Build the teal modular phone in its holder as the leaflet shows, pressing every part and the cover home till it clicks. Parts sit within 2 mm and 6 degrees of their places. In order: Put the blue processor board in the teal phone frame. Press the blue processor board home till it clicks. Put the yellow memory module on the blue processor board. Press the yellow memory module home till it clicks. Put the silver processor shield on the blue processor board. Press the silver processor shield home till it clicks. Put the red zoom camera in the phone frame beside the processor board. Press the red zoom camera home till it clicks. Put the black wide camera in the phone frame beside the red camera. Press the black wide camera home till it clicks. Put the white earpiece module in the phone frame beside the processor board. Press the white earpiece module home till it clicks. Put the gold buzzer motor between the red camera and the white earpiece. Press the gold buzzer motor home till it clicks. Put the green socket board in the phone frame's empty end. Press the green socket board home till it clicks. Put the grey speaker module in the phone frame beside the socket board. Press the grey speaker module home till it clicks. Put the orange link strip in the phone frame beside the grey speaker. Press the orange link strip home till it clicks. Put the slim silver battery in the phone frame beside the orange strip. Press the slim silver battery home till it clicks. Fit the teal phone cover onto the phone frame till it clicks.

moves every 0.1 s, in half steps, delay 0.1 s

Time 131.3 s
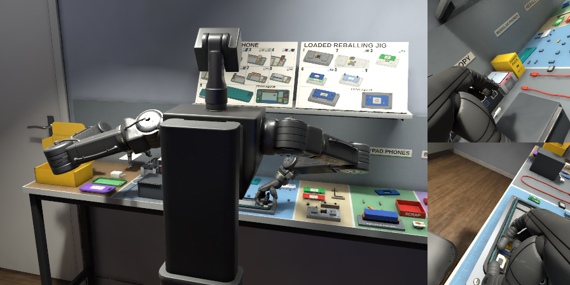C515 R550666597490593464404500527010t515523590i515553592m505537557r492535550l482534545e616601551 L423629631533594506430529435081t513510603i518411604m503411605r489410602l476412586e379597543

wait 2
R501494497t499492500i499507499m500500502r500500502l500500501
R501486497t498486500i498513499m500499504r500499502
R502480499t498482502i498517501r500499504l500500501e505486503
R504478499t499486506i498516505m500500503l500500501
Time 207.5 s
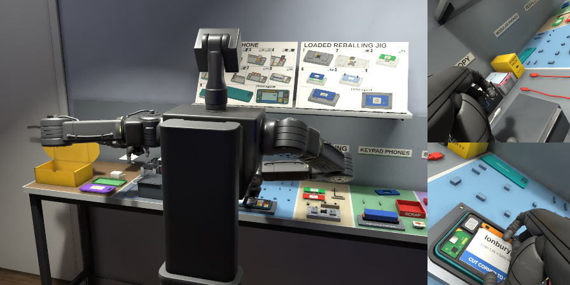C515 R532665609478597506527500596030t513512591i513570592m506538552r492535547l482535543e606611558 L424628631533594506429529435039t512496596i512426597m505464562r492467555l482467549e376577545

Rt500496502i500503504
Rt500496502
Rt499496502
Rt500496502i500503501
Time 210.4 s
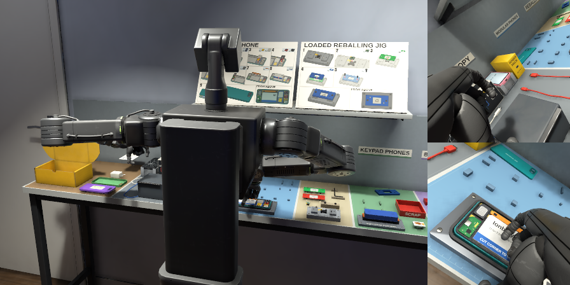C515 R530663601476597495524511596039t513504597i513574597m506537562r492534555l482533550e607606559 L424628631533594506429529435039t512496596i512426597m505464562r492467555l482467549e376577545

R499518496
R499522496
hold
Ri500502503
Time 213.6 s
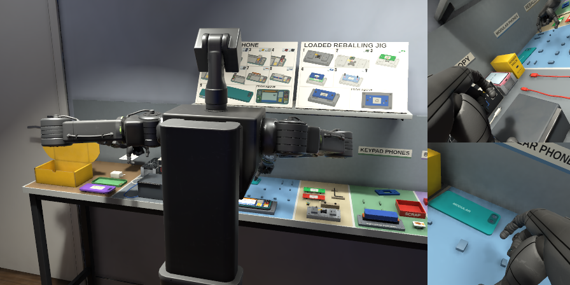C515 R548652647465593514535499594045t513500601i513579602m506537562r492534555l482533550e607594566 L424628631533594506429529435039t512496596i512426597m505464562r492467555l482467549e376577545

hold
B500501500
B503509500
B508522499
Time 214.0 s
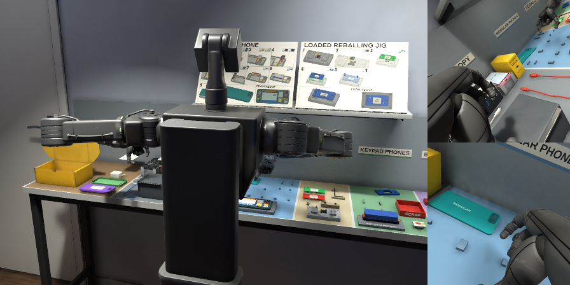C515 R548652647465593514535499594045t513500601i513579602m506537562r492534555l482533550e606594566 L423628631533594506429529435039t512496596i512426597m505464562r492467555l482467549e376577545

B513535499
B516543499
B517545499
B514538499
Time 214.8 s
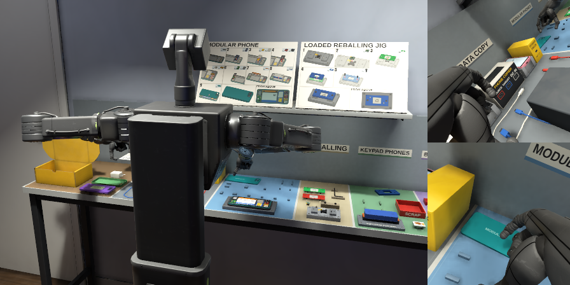C515 R527652663466593514536499593045t513500601i513579602m506537562r492534555l482533550e586594580 L402628647533594506429529436039t512496596i512426597m505464562r492467555l482467549e354577561

hold
hold
hold
hold
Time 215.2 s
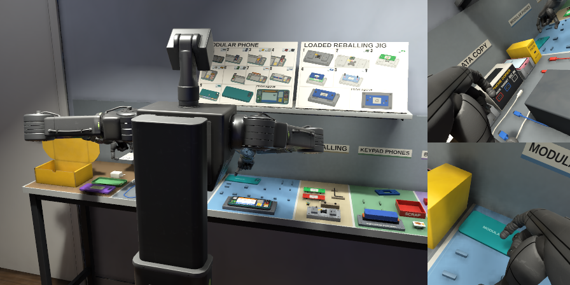C515 R527652662465593514536500593045t513500601i513579602m506537562r492534555l482533550e586594581 L403628647533594506429529436039t512496596i512426597m505464562r492467555l482467549e355577561

R503498495
hold
hold
hold
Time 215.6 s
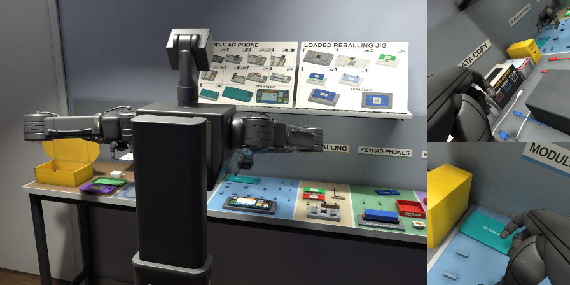C515 R527652662465593514536499593045t513500601i513579602m506537562r492534555l482533550e586594581 L403628646533594506429529436039t512496596i512426597m505464562r492467555l482467549e355577561

R505502515
R513504534
R520508555
R522510567
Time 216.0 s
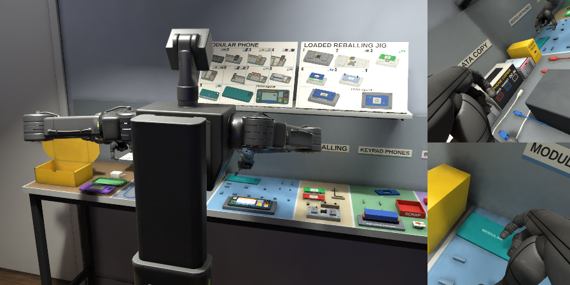C515 R528653666465593514536500593045t513500601i513579602m506537562r492534555l482533550e584594582 L403628647533594506429529436039t512496596i512426597m505464562r492467555l482467549e355577561

R524510572
R520512569
R517518553500502500500e457502531
R512524536
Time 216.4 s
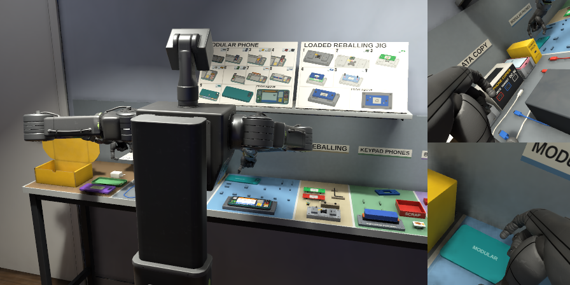C515 R532655679465593513535500594045t513500601i513579602m506537562r492534555l482533550e578595587 L403628647533594506429529436039t512496596i512426597m505464562r492467555l482467549e355577561

R507520516
R504510505
hold
hold
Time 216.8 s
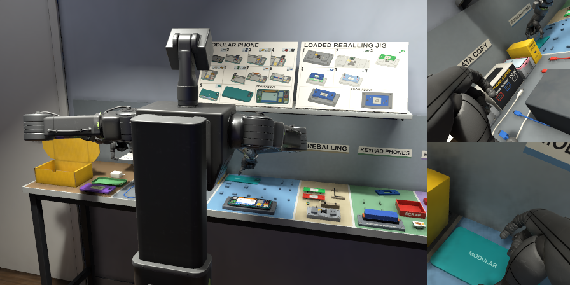C515 R533658682465593513536500593045t513500601i513579602m506537562r492534555l482533550e573595590 L403628647533594506429529436039t512496596i512426597m505464562r492467555l482467549e355577561

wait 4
R501496497
hold
hold
hold
R506512504
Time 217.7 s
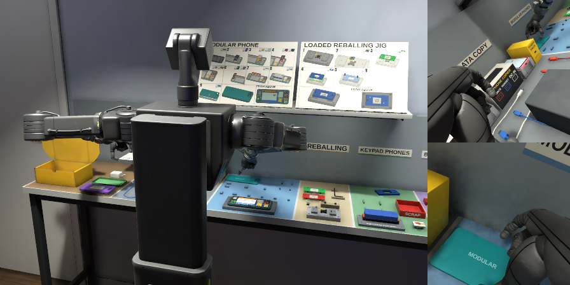C515 R533658683465593513536500593045t513500601i513579602m506537562r492534555l482533550e573595590 L403628647533594506429529436039t512496596i512426597m505464562r492467555l482467549e355577561

R510528511
R511542515
R509544514499498498500
R506540506
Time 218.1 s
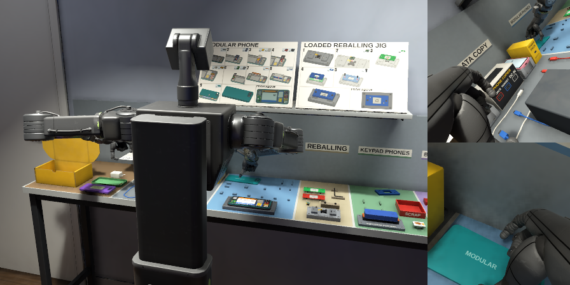C515 R535663685465593513536500593045t513500601i513579602m506537562r492534555l482533550e571598591 L403628647533594506429529436039t512496596i512426597m505464562r492467555l482467549e355577561

R505532503
R501518497
R501508497
hold
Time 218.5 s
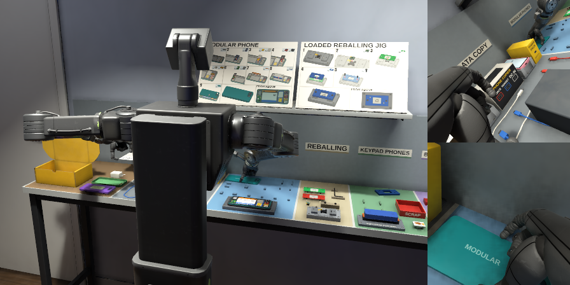C515 R535669686466593512535500594045t513500601i513579602m506537562r492534555l482533550e567601592 L403628647533594506429529436039t512496596i512426597m505464562r492467555l482467549e355577561

hold
Ri499499500
Rt499502499i499497497
R499502498t499505494i499495494
Ri500495494
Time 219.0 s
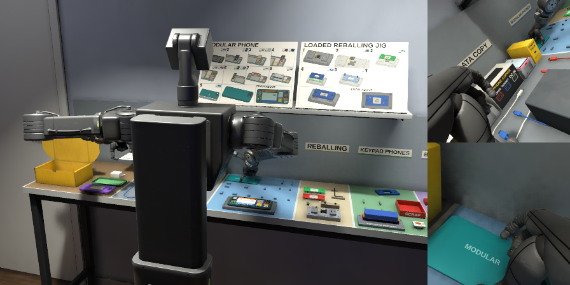C515 R535669686466593512535500594044t513500600i513578600m506537562r492534555l482533550e566601592 L403628647533594506429529436039t512496596i512426597m505464562r492467555l482467549e355577561

Rt499505494i500496496
Rt500503502i501494502
Rt500506504i501489503m500500498r500500498l500500499
Rt500508503i501486502m500500497l500500498
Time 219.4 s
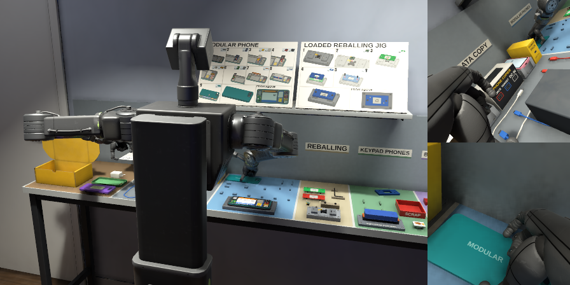C515 R535669686466593513536500593043t513502596i512578597m506537562r492534555l482533550e566601592 L403628647533594506429529436039t512496596i512426597m505464562r492467555l482467549e355577561

Rt500510501i501489500r500500497
Rt500511499i501489499m500500497l501500498
Rm500500497r500500498l501500498
Rr500500498
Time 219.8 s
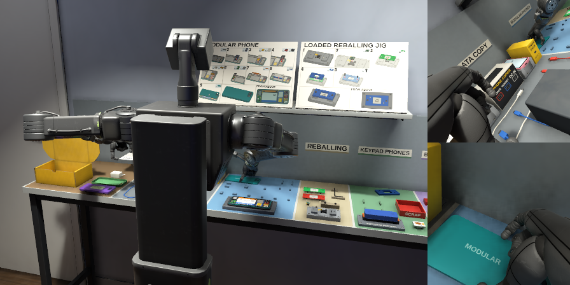C515 R535669686466593512536500593043t514502599i513577598m506537558r492534552l483533547e566601592 L403628647533594506429529436039t512496596i512426597m505464562r492467555l482467549e355577561

hold
R501498497m500500498r500500498l500500498
R504486494
R507472489
R513454475502500499500m500500498r499501498l500501498e546472485
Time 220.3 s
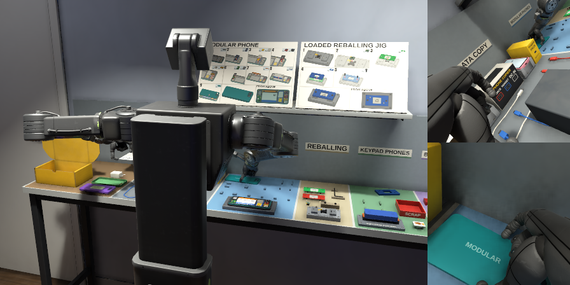C515 R535669686466593512535500594042t514503599i513578598m506537555r492534550l483533545e567601592 L403628647533594506429529436039t512496596i512426597m505464562r492467555l482467549e355577561

R513446456504500499500
R512450427508500498500
R508458401509498495500
R505470381511498494500m500501499r500501499l500501499
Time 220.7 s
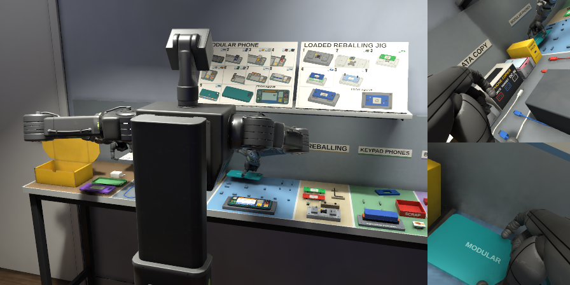C515 R537660679467593515536498593042t514503599i513578598m506537553r491534548l482534543e577596587 L403628647533594506429529436039t512496596i512426597m505464562r492467555l482467549e355577561

R502480369511498494500e576506416
R498488364509496495500e567506415
R497492362506496498500e559502416
R497494362502494499500e554498415
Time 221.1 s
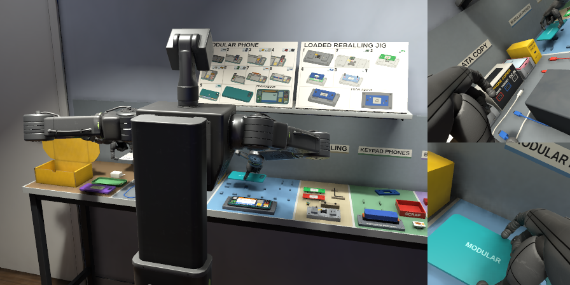C515 R537656658471593521535490593043t514503599i513578598m506538553r492535547l482535542e591597572 L403628647533594506429529436039t512496596i512426597m505464562r492467555l482467549e355577561

R499498361497494503500e547494417
R498502364491492505500
R499504368488492508500
R500506378486492509500
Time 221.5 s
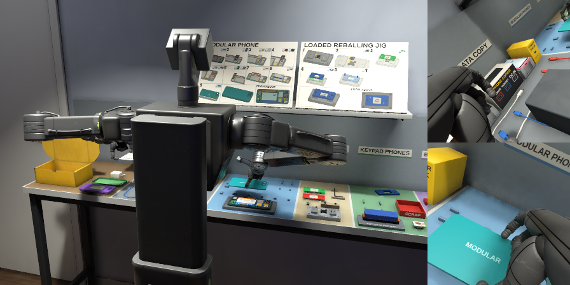C515 R537655637470593521532489594043t514503599i513578598m506538553r492535547l482535542e600596557 L403628647533594506429529436039t512496596i512426597m505464562r492467555l482467549e355577561

R501510392487492506500
R499518414489494506500
R499524437
R500518462
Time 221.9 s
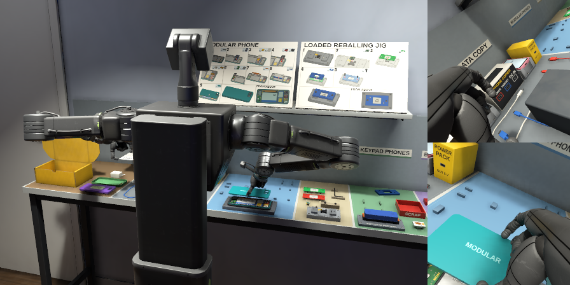C515 R537656616466593513528497596043t514503599i513578598m506538553r492535547l482535542e605595545 L403628647533594506429529436039t512496596i512426597m505464562r492467555l482467549e355577561

R501510483498498501500
hold
hold
hold
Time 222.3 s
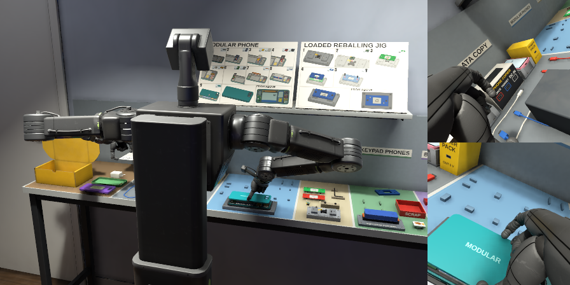C515 R537659610464593510527500596043t514503599i513578598m506538553r492535547l482535542e605596542 L403628647533594506429529436039t512496596i512426597m505464562r492467555l482467549e355577561

R501508496
R503516495500498500500e499500504
R503520495
R503516497
